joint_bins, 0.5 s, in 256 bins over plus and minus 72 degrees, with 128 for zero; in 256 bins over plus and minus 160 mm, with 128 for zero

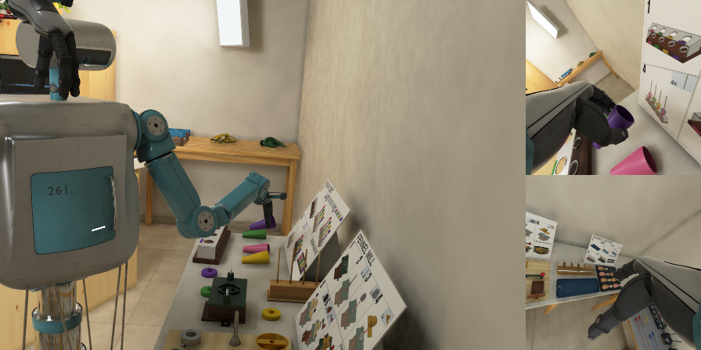R joints 121 32 -60 90 82 -115 54, 438 -177 611, 0 0 -100, 100 0 0, 96, tips 15 -12 123, 21 106 124, 4 106 125. L joints 24 16 90 97 -41 -67 36, 49 751 115, 1 24 -97, 67 -72 -17, 36, tips 15 -21 124, 21 -73 125, 4 -71 125. Torso joints 430. Base. Camera 1221 -502 662, -68 70 -21, 70 71 7

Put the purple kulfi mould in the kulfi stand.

128 128 128 128 128 128 128 255 128 128 128 128 128 128 128 128 128 120 112 150 163 188 116 103 57 128 128 128 128 128 128 128 128 128 128 128 128 128
